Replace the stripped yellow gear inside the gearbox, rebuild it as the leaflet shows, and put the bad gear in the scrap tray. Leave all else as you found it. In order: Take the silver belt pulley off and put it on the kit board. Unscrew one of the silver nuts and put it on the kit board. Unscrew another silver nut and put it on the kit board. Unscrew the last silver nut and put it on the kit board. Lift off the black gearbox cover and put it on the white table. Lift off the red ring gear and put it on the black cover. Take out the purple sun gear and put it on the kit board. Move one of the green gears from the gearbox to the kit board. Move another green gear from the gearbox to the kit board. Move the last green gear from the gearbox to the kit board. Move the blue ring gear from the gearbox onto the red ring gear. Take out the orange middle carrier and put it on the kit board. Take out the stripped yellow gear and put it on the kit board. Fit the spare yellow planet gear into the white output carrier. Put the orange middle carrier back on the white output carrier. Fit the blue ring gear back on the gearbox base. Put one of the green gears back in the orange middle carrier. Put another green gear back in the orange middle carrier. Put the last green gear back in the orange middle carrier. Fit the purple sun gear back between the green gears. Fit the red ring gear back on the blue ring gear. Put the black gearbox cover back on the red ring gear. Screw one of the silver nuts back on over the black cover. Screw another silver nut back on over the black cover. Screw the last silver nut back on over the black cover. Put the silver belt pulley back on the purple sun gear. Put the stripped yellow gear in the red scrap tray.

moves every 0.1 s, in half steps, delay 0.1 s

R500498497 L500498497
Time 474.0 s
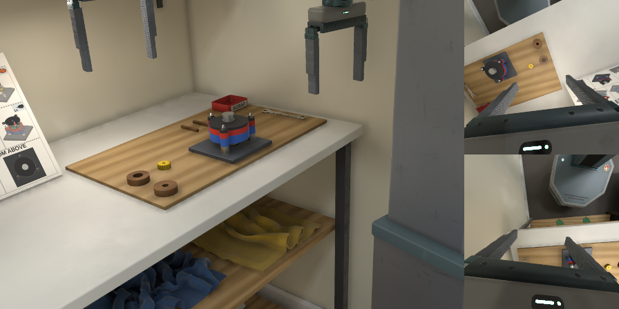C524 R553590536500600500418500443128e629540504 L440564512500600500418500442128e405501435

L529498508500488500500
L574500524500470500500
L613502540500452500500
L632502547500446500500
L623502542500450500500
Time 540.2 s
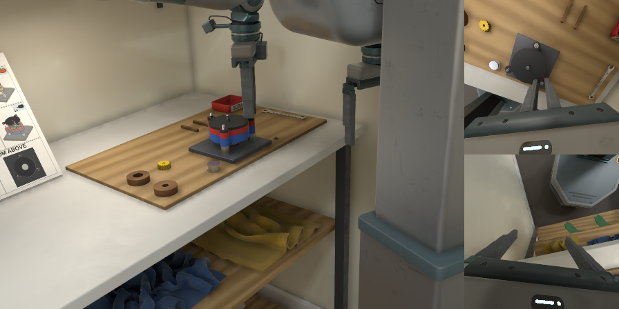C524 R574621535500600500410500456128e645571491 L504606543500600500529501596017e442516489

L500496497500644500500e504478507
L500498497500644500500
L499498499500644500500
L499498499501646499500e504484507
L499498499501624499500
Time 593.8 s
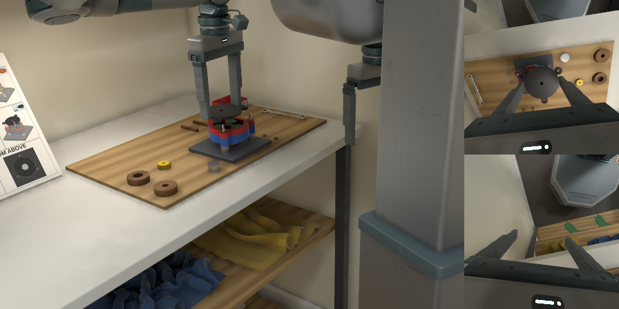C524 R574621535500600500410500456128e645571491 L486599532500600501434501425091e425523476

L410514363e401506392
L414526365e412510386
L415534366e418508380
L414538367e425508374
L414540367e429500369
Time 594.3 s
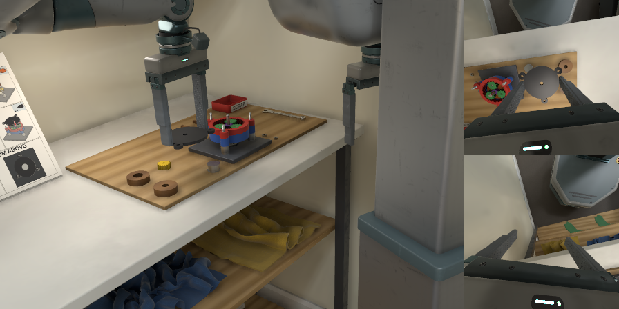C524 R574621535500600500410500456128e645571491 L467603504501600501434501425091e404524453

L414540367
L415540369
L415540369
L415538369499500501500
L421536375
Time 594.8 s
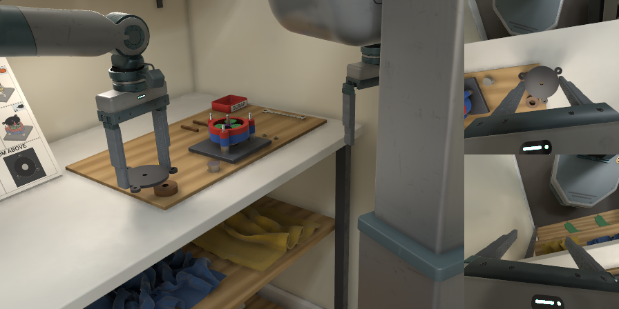C524 R574621535500600500410500456128e645571491 L449612477501600500434501425091e390523423

L440526405e477476401
L464516443
L486510475
L496514493
L500534497
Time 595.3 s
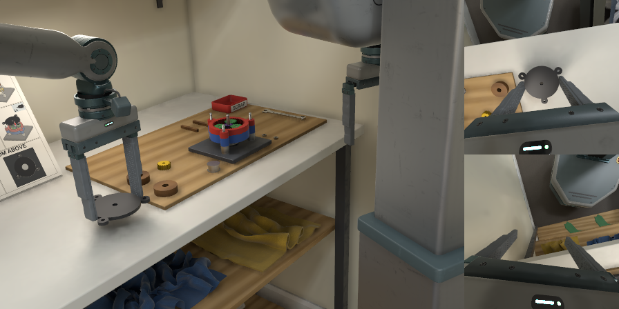C524 R574621535500600500410500456128e645571492 L439617461500600500434500425091e385519403

L501550499
L501544499
hold
hold
hold
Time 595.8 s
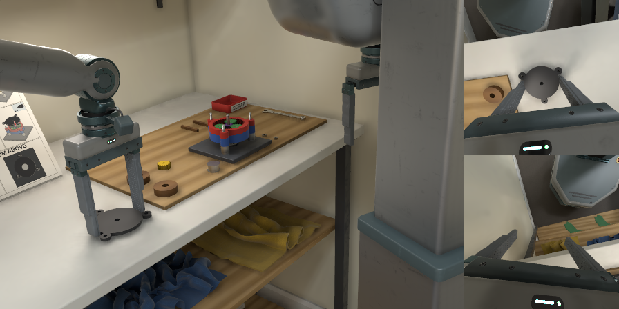C524 R574621535500600500410500456128e645571492 L439625461500600500434500425091e387523404

hold
hold
L501498499
L503498500
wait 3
L501498499500500500514
L501498499500500500511
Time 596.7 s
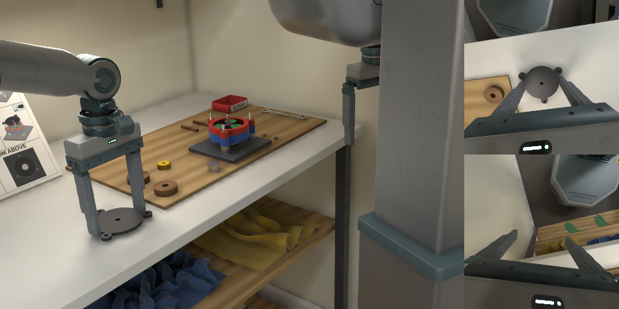C524 R574621535500600500410500456128e645571492 L439625462500600500434500425091e387523404

hold
hold
L501494499
L501464499
L501434499
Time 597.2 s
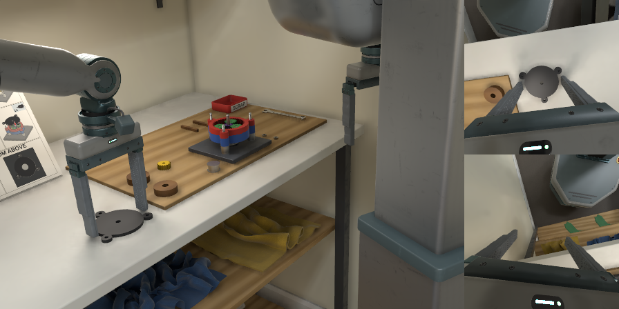C524 R574621535500600500410500456128e645571492 L439624462500600500434500425102e387523404

L501436501
L508460509
L535474547e507504561
L561472590e522518613
L585462625e534522650
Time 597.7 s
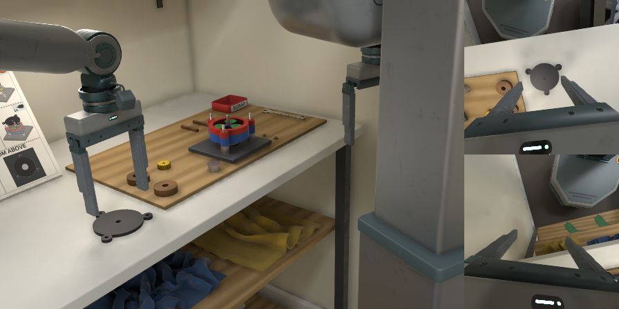C524 R574621535500600500410500456128e645571492 L442614465501600500434500425102e386520405

L593460637e547524658
L596458637e557516660
L595458636e565510654
L595456636e574504649
L593458637e582498642
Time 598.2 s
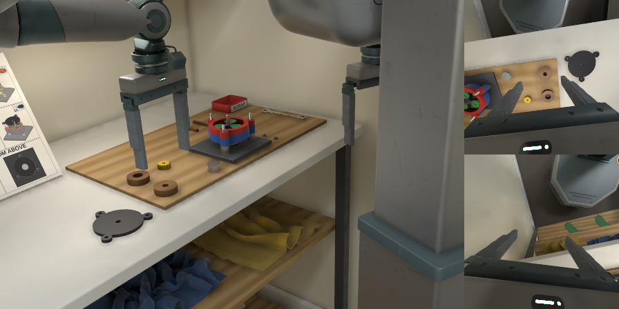C524 R574621535500600500410500456128e645571492 L461606494500600499434500425102e395524437

L596462637e589494636
L594466639e596492629
L596476637e606494622
L592484636e611494612
L580494617
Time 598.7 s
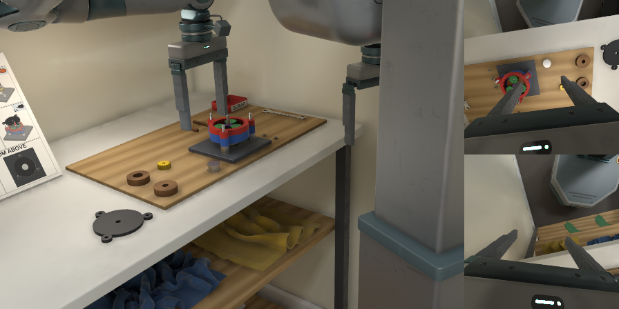C524 R574621535500600500410500456128e645571491 L481600524500600499434499425102e415523466

L561502590
L536502554
L516504523
L503520506
L499536499
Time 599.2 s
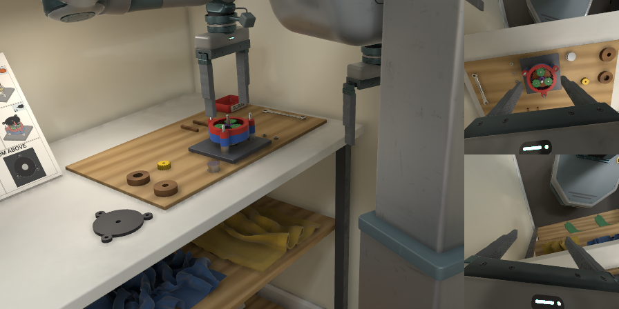C524 R574621535500600500410500456128e645571492 L491600539500600499434499425102e431523480

L497534497
hold
L500504497
hold
hold
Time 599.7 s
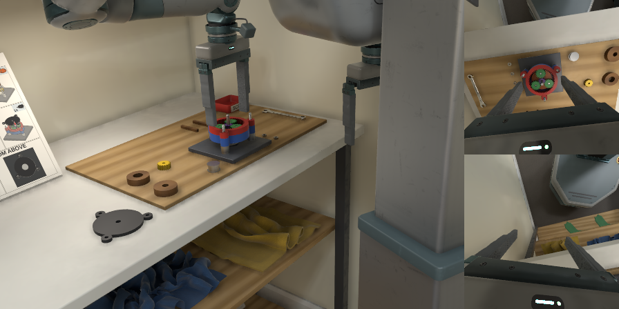C524 R574621535500600500410500456128e645571491 L491605539500600499434500425102e432526479

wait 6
L497498497
hold
hold
L499498496
hold
hold
hold
L499512499
L500524500
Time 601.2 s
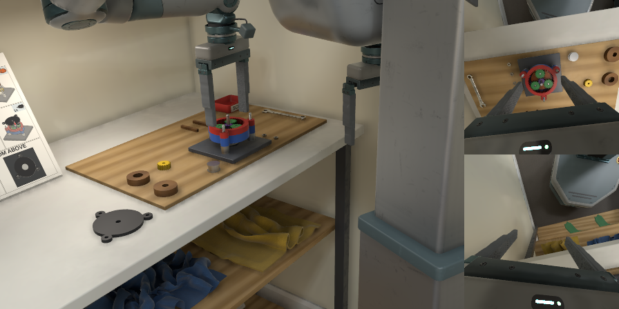C524 R574621535500600500410500456128e645571491 L491605539500600500434500425102e431526479

L500532500
L499526499
L499516499
hold
hold
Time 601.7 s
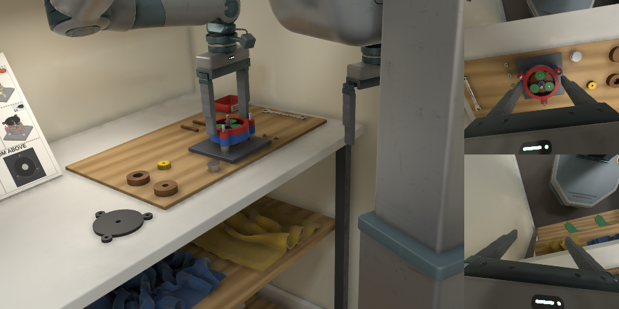C524 R574621535500600500410500456128e645571491 L491610539500600499434500425102e433529478

hold
L500498497501500499485
hold
hold
hold
hold
